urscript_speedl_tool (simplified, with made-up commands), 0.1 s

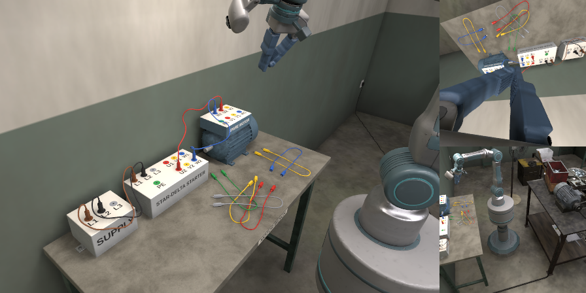R 130 218 797, -18 94 29, -93 -6 -37, 0. Base. Camera 731, 2 52 86, 100 -4 0

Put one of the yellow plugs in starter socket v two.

speedl(in_tool([-0.104, -0.109, 0.081, 0.23, 0.15, -0.48]), a=5)
rq_move(178)
set_base([0.000, 0.000, 0.00])
